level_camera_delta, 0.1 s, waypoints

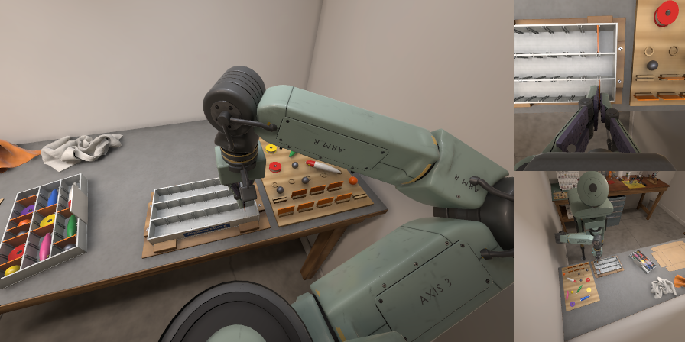R -33 366 270, -2 100 9, 97 0 22, 2. Base. Head -14 46. Camera 1261, 0 72 69, 100 0 0

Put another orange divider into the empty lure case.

R499507499502498501498 B500500501 E504498
